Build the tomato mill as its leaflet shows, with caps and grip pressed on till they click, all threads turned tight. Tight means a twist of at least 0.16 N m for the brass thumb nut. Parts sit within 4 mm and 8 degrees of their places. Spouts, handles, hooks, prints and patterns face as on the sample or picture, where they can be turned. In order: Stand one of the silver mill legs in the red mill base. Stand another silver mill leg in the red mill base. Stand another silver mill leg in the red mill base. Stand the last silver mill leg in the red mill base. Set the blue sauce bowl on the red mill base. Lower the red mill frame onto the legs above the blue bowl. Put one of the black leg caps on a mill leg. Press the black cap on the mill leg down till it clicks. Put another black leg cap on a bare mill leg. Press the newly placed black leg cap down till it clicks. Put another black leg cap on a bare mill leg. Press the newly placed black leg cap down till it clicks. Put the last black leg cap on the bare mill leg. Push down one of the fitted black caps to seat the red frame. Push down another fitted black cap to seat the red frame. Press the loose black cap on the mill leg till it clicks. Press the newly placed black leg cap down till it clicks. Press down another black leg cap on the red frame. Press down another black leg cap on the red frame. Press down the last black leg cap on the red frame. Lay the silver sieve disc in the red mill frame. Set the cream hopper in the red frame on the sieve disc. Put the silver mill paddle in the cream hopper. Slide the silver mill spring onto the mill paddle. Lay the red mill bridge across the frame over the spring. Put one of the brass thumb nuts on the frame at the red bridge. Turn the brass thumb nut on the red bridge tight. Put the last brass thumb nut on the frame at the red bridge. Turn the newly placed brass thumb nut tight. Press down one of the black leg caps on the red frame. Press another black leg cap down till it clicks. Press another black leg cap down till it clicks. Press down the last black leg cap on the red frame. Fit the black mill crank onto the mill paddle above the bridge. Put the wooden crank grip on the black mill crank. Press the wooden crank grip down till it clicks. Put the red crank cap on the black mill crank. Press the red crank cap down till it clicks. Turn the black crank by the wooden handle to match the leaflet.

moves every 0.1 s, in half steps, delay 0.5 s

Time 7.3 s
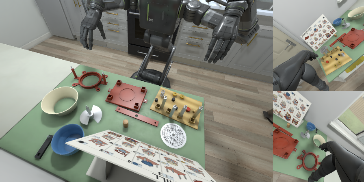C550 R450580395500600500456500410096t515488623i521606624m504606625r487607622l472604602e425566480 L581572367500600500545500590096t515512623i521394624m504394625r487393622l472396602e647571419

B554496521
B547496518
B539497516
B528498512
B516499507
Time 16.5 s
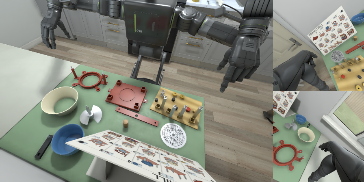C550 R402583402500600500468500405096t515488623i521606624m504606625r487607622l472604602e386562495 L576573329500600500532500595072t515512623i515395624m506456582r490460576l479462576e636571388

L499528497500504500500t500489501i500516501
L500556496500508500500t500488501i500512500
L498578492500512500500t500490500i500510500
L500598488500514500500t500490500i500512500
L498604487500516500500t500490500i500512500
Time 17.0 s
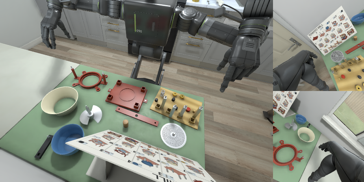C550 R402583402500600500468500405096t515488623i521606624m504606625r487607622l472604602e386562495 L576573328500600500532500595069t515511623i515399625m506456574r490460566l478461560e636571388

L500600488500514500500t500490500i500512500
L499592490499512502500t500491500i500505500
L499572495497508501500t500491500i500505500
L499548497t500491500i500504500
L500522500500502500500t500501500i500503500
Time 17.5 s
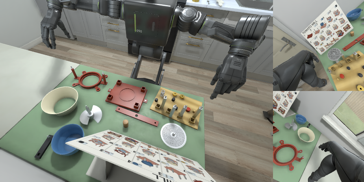C550 R402583402500600500468500405096t515488623i521606624m504606625r487607622l472604602e386562495 L576590326500600501540499592041t515494625i515420626m506456574r490460566l478461560e640573394

Lt500490498i501513497m500500499r500499499l501499498
Lt500497500i500501500m500501500r500499500l501500500
L499498502t500495500m500500501
Lt500492499i500505499m500500499r500500499l500500499
L500506500t500499500i499497500m500499500r500500501l499500500
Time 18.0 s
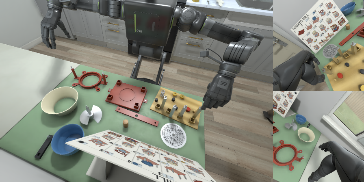C550 R402583402500600500468500405096t515488623i521606624m504606625r487607622l472604602e386562495 L576608325500600500547500588022t515481625i515430626m506456574r490460566l478461560e643574400

L501518498498504499500l500499500
L503530499m500500501r500500501l500500501
L502538501500504500500
L502540501
L500538500500502500500
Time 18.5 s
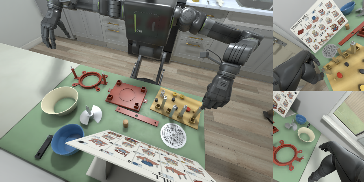C550 R402583402500600500468500405096t515488623i521606624m504606625r487607622l472604602e386562495 L576608325500600500547500588012t515473624i516436625m506457574r490460565l479461559e643574400

L500526500
hold
hold
hold
hold
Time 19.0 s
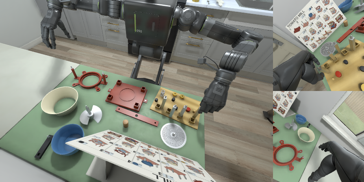C550 R402583402500600500468500405096t515488623i521606624m504606625r487607622l472604602e386562495 L576617325500600500549500587017t515475624i515431625m506456575r490460566l479461560e643575401

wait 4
Lt500494500i500504500
hold
Li500504500
Lt500495500i500505500
Lt500496500
Lt500496500i501505500
Lt500496500i501505500
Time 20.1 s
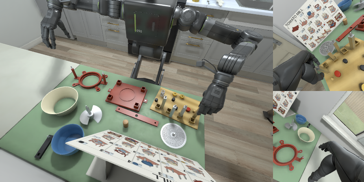C550 R402583402500600500468500405096t515488623i521606624m504606625r487607622l472604602e386562495 L576619324500600500550500587016t515475624i515431625m506456575r490460566l479461560e643575401

Lt500496500i501505500
Lt500499500i500501500
L499498502t500494498i500506498m500500499r500500499l500500499
Lt501488496i501511496m500500497r500500497l501500497
Lt501485495i502514495
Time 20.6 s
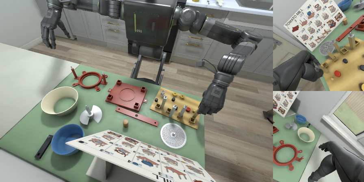C550 R402583402500600500468500405096t515488623i521606624m504606625r487607622l472604602e386562495 L576619324500600500550500587004t515467624i515438625m506457574r490460566l479461560e643575401

Li502513495m500500497r500500497
Lt501485495i502514495m500500497r500500497l501500497
Lm500500497
Lm500500497r500500497
Lt502485495m500500497r500500497l500500498
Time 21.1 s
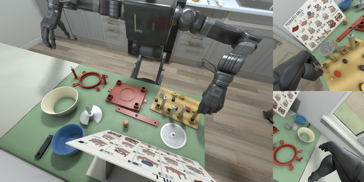C550 R402583402500600500468500405096t515488623i521606624m504606625r487607622l472604602e386562495 L576619325500600500550500587001t515465624i516440625m506456573r490460565l479461558e643575401

L502496501
L502482501m500500497r499499497l500500498
L499466502
L492448505m500500497l500499499
L482440515
L456452534500498500500m500499498r500499499l500499499
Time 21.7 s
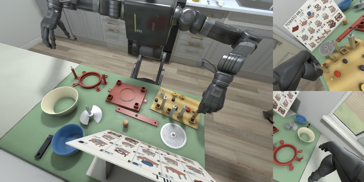C550 R402583402500600500468500405096t515488623i521606624m504606625r487607622l472604602e386562495 L576619325500600500550500587001t515464624i516441625m506456568r491460560l479461554e643575401

L429468555500496500500
L411486570500494500500
L406490574500494500500m500500499r500499499l500499499e467528457
L404494575500494500500
L403494572500494500500
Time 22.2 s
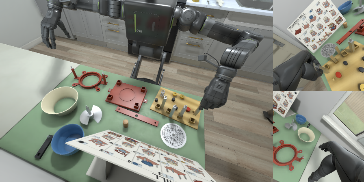C550 R402583402500600500468500405096t515488623i521606624m504606625r487607622l472604602e386562495 L575611326500600500550500587001t515464624i516441625m507456564r490459557l479460552e643574400

L399494567502494501500
L394494555502494501500
L387496540
L382496525500496500500
L379496511500494500500e365504426
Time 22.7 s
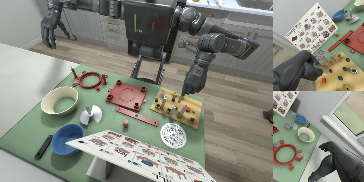C550 R402583402500600500468500405096t515488623i521606624m504606625r487607622l472604602e386562495 L555607341500600499546501589001t515464624i516441625m507455563r490458556l478459551e637580392

L380498502500494500500e375478436
L381498496500494500500e385460447
L379498495500496500500e382466459
L381496496500496500500e381480473
L383498497499496502500e378490485
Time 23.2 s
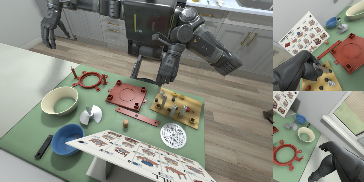C550 R402583402500600500468500405096t515488623i521606624m504606625r487607622l472604602e386562495 L529606353500600500542500591001t515464624i516441625m507455562r490458556l478459551e611591372

L383498497499494502500e382492494
L383498497499494502500e385484501
L387500497e397460504
L397502496499496502500e414442504
L429512497e443458505
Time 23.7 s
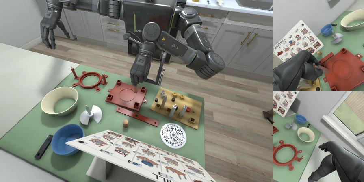C550 R402583402500600500468500405096t515488623i521606624m504606625r487607622l472604602e386562495 L499606352501600500538499593001t515464624i516441625m507455562r490458556l478458551e581585360

L463522499e469490505
L489518498501498503500
hold
hold
R501498503 L503498502
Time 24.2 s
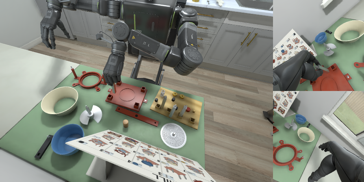C550 R402583402500600500468500405096t515488623i521606624m504606625r487607622l472604602e386562495 L471606352501600500534500594001t515464624i516441625m507455562r490458556l478458551e555577360

hold
hold
hold
L504498500
hold
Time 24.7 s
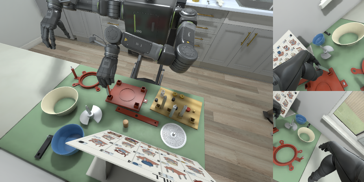C550 R402583402500600500468500405096t515488623i521606624m504606625r487607622l472604602e386562495 L466609351500600500532500595001t515464624i516441625m507455562r490458556l478458551e551576361

L503496502
hold
hold
L503502502499498502500
L504506500499496502500
L506512501497494501500
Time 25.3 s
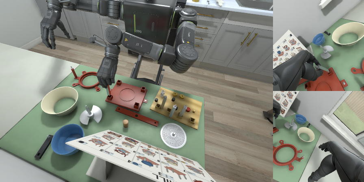C550 R402583402500600500468500405096t515488623i521606624m504606625r487607622l472604602e386562495 L466610351500600500532500595001t515464624i516441625m507455562r490458556l478458551e551577361

L504512500497494501500
L503512502
L502510501
L502506501
hold
hold
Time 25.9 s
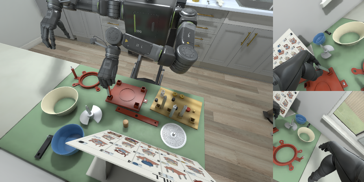C550 R402583402500600500468500405096t515488623i521606624m504606625r487607622l472604602e386562495 L466611351500600499530501595001t515464624i516441625m507455562r490458556l478458551e552577361

hold
L503504502t503479492i503519492r500499500
L503512502t503477491i504521491
L504520500
L504526500
L504530500
L503530502i502521491
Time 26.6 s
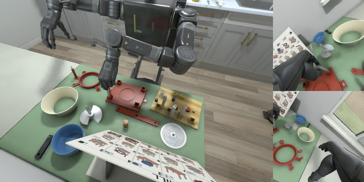C550 R402583402500600500468500405096t515488623i521606624m504606625r487607622l472604602e386562495 L466613351499600499529501596001t515464624i516441625m507455562r490458556l478458551e551579361

L506530501t504478491
L506530501
hold
hold
L503512502
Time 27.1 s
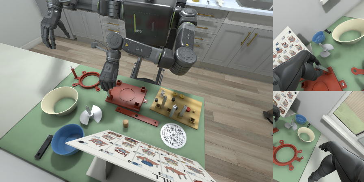C550 R402583402500600500468500405096t515488623i521606624m504606625r487607622l472604602e386562495 L467616351499600498529502596001t515464624i518441625m507455562r490457556l478458551e552581361

hold
Lt505479492i500522491
L503514502t507470485i502531483m500500501
L503518502t508465482i504536480
Lt508465481i504536479
L504518500t509465481i506535480
Li507535481m500500499
hold
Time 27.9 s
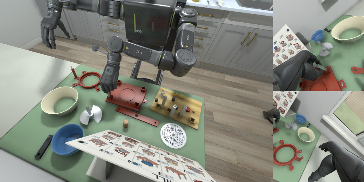C550 R402583402500600500468500405096t515488623i521606624m504606625r487607622l472604602e386562495 L467620351499600498528502596000t515463624i520441625m507455562r490457556l478458551e552583362

hold
L504510500
L503502499
L503498499e496490500
L504494500
Lt510465481
hold
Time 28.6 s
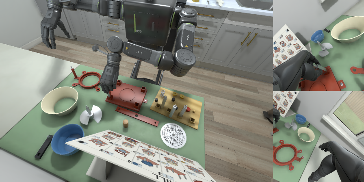C550 R402583402500600500468500405096t515488623i521606624m504606625r487607622l472604602e386562495 L466620351498600498529503596000t514462623i516441625m507455562r490457556l478458551e552583362

hold
L502496501
hold
Lt504481492i503519492
Lt499500500i500500501
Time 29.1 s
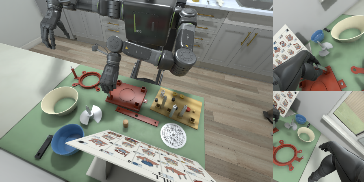C550 R402583402500600500468500405096t515488623i521606624m504606625r487607622l472604602e386562495 L467620351499600499529501596000t515463624i516441625m507455562r490457556l478458551e552582362

Lt500501500i500499500
Lt500501500i500499500
Lt501501499i500499499
Lt501502499i500498499
Lt500510500i500491500m500501504r500502503l500501503
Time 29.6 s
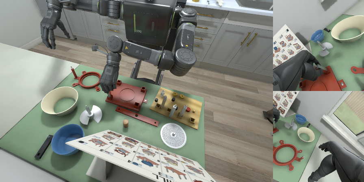C550 R402583402500600500468500405096t515488623i521606624m504606625r487607622l472604602e386562495 L467620351499600499529502596001t516463624i516441625m507455562r490457556l478458551e552582362

Lt499510501i500491500r500503504
Li500494500m500501508r500502506l501502506
Li500499500m500501507l501501503
L502492501m500500506l500500502
L502482501m499500505r500500502l500500502
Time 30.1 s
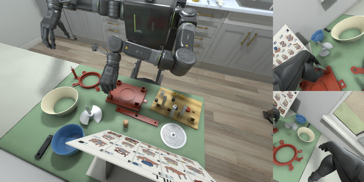C550 R402583402500600500468500405096t515488623i521606624m504606625r487607622l472604602e386562495 L467619351499600499529501596005t517467623i516437625m507455562r490457556l478459551e552582362

L502466501r500500502
L503452502
L503448502r500500502l500500502
L502456501r500500502
L502472501
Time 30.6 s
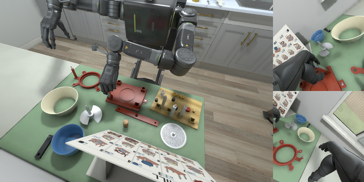C550 R402583402500600500468500405096t515488623i521606624m504606625r487607622l472604602e386562495 L467619351499600499529501596018t516476625i515430625m507457572r490459562l478460556e552582362

L502486501l501500501
hold
hold
L517496499
L535496496
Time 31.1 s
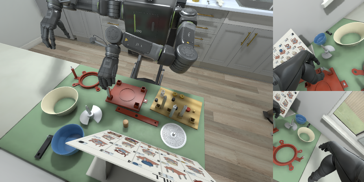C550 R402583402500600500468500405096t515488623i521606624m504606625r487607622l472604602e386562495 L467609351499600499529502596018t516476625i516430625m506457574r490460565l478461559e551577361

L567494489500498500500e558498488
L591494485e583498487
L611492483
L618494482503498499500
L619492481
L619492481501496498500
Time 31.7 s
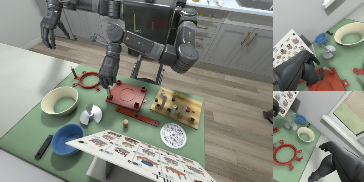C550 R402583402500600500468500405096t515488623i521606624m504606625r487607622l472604602e386562495 L469608351499600499529502596018t516476625i516430625m506457574r490459566l479461560e553577360

L619492481e615494518
L619492481501496498500e616490525
L617490480e617490535
L616492481e613492545
L614494482500498500500e609492552
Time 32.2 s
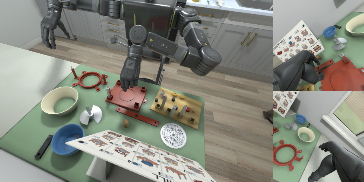C550 R402583402500600500468500405096t515488623i521606624m504606625r487607622l472604602e386562495 L494607346499600499527501596018t516476625i516430625m506457574r490459566l479461560e578577359

L605500484e596492553
L573510488500498500500
L541520494
L514518499
hold
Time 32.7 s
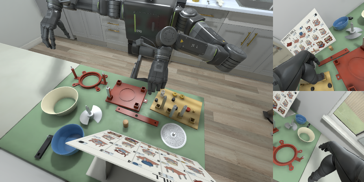C550 R402583402500600500468500405096t515488623i521606624m504606625r487607622l472604602e386562495 L522605341500600499525501597018t516476625i516430625m506457574r490459566l479461560e606576366

hold
hold
hold
L501512498
L501526498500502500500
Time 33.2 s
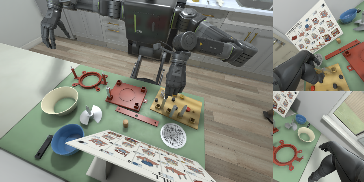C550 R402583402500600500468500405096t515488623i521606624m504606625r487607622l472604602e386563495 L538608339500600500524500597018t516476625i516430625m506457574r490459566l479461560e621576375

L501540498
L501540498500502500500
L502540501
L502532501
L502520501
hold
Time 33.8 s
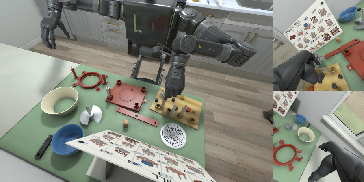C550 R402583402500600500468500405096t515488623i521606624m504606625r487607622l472604602e386563495 L537611339500600500525500597018t516476625i516430625m506457574r490459566l479461560e621577375

hold
hold
hold
hold
hold
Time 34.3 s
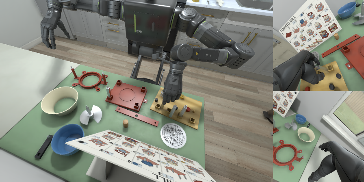C550 R402583402500600500468500405096t515488623i521606624m504606625r487607622l472604602e386563495 L537619338500600500525500597018t516476625i516430625m506457574r490459566l479461560e622580376

L499498502
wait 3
Lt499497500i499503500
Lt499494500i499505500
hold
Lt500495500i500506500
Lt500495500i500506500
Lt500495500i500506500
Lt500495500i501506500
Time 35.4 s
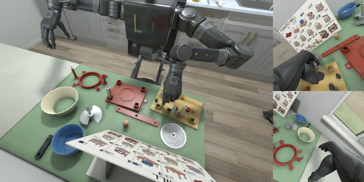C550 R402583402500600500468500405096t515488623i521606624m504606625r487607622l472604602e386563495 L537619338500600500525500597017t515476625i515430626m506457574r490459566l479461560e621581376

Lt500495500i501506500
Lt500497499i500504499
Lt501492497i501508497m500500498r500500499l500500499
L502500501t501487495i502513495m501500497r500500497l500500497
Lt502485495i503514495
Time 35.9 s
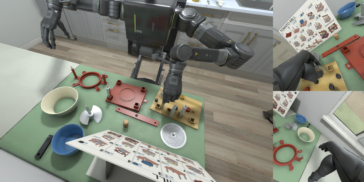C550 R402583402500600500468500405096t515488623i521606624m504606625r487607622l472604602e386563495 L537619338500600500525500597005t515468625i515439626m506457574r490459566l479461560e621581376

Lt502485495i503514495m500500497r500500497
Lm500500497r500500497l501500498
Lm500500497l501499498
Lm500500497r500500497l501499498
Lm500500497r500500497l500500498
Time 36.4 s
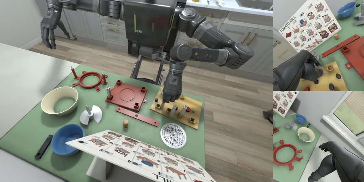C550 R402583402500600500468500405096t515488623i521606624m504606625r487607622l472604602e386563495 L537619338500600500525500597002t515466624i516442626m506457573r490459565l479461559e621581376

hold
L502490501m500500497r500499497l500500498
L502478501
L497460501
L492444502500502500500m500499498r499499499l500499499
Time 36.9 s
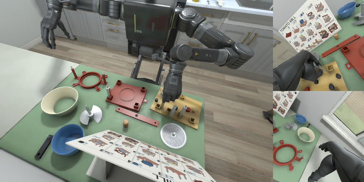C550 R402583402500600500468500405096t515488623i521606624m504606625r487607622l472604602e386563495 L537619338500600500525500597001t515465624i517442626m506457568r490459560l479460555e621581376

L469444500
L434456500500504500500e438486456
L404474501500506500500t503486495m500499499r500499499l500499499e409492445
L390484501500508500500e396496447
L390490501500508500500
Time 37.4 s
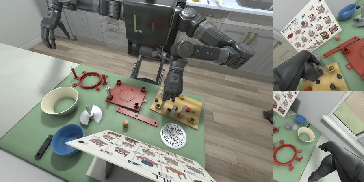C550 R402583402500600500468500405096t515488623i521606624m504606625r487607622l472604602e386563495 L537615338500600500525500597001t515465624i517441626m506456565r491459557l479460552e621579375

L396494503500506500500
L416502503499506502500
L450516502
L480518502
L496512500
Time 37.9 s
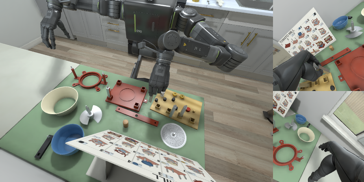C550 R402583402500600500468500405096t515488623i521606624m504606625r487607622l472604602e386562495 L518607338500600500530500596002t516465624i517441626m506455563r490458556l478458551e605577365

L502502501
hold
hold
L504500500497496501500
L504504500496492500500
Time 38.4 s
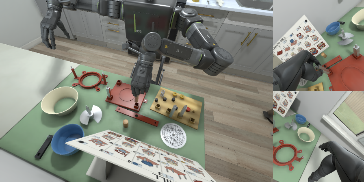C550 R402583402500600500468500405096t515488623i521606624m504606625r487607622l472604602e386562495 L503609339500600500533500595002t516465624i517441626m506455563r490457556l478458551e589579360

L504510500495490501500
L503512502495490501500
L504514500
L503514502498498499500
hold
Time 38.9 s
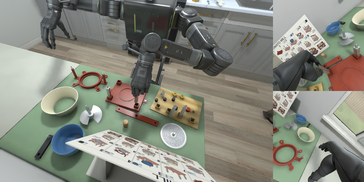C550 R402583402500600500468500405096t515488623i521606624m504606625r487607622l472604602e386562495 L503610339500600499531501595002t516465624i517441626m506455563r490457556l478458551e589579360

Lt503486496i501515494
L502498501
hold
hold
L503506502t503479492i503519492
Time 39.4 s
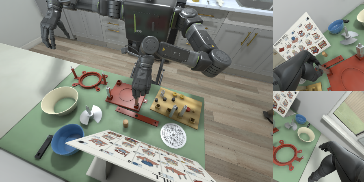C550 R402583402500600500468500405096t515488623i521606624m504606625r487607622l472604602e386562495 L503613338500600496526504596002t516465624i517441626m506455563r490457556l478458551e588581361

L503514502t503477491i504521491
L503520502
L504526500i504522491e503506502
L504530500
L506530501
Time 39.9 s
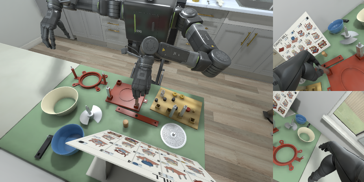C550 R402583402500600500468500405096t515488623i521606624m504606625r487607622l472604602e386562495 L503614338500600496526504596002t517466624i516442625m506455563r490457556l478458551e588581361

L506528501i503523490
L506526501
L503522502
hold
hold
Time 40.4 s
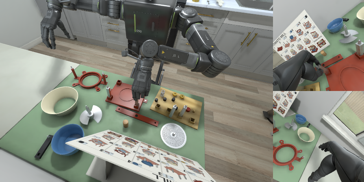C550 R402583402500600500468500405096t515488623i521606624m504606625r487607622l472604602e386562495 L503617338500600495526504596001t517465624i518442626m506455563r490457556l478458551e589582361

hold
L505516503t504469485i507532483
L505520503t505465482i508536479
Lt505464482
hold
Lt504465482
hold
